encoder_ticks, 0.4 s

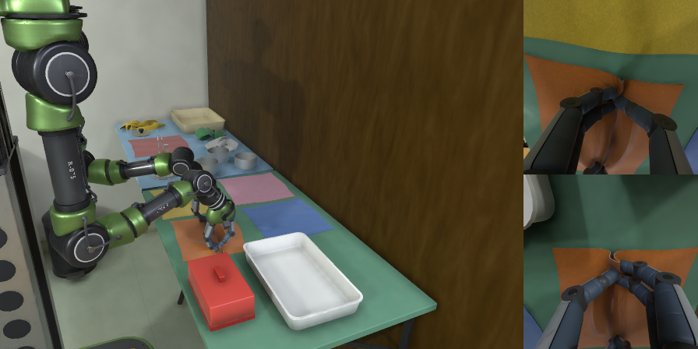R joints -24 -7 109 -16 -66 -154, 450 -83 816, -2 0 -100, -100 -1 2, 0, tips 0 3 143, 12 18 144, -12 13 146. L joints -23 -8 110 -16 -65 -154, 449 93 815, -1 0 -100, 100 1 -1, 0, tips 0 13 142, 12 0 144, -12 1 144. Torso joints 643. Base. Camera 132 -1101 1523, 37 84 -40, 92 -39 3
1771,1964,3289,1865,1297,292,0,0,3,143,12,18,144,-12,13,146,1783,1953,3295,1861,1306,295,0,0,13,142,12,0,144,-12,1,144,643,0,0,2048

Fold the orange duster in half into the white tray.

1771,1964,3286,1863,1301,294,55,0,-35,145,12,38,147,-12,39,146,1784,1954,3289,1862,1308,295,57,0,40,145,12,-40,146,-12,-35,146,643,0,0,2048
